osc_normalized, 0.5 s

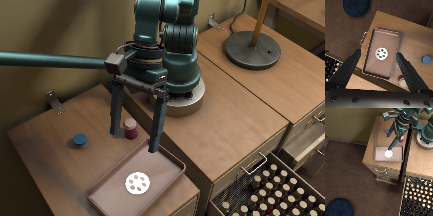R 168 -202 162, 34 -35 -87, -88 -45 -16, 80. Camera 487 -325 646, -56 32 -77, 49 87 1

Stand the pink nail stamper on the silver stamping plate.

[-0.063, 0.040, -0.055, -0.102, 0.040, -0.554, -1.00]
